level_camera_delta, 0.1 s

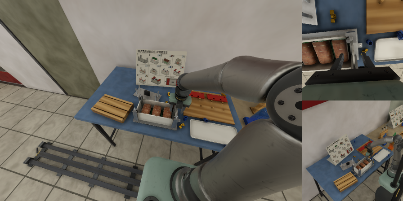R 156 513 358, 0 100 0, 97 0 -23, 56. Base. Head 12 50. Camera 1449, 0 76 65, 100 0 0

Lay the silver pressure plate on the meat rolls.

R484459521500503500526 B500500500
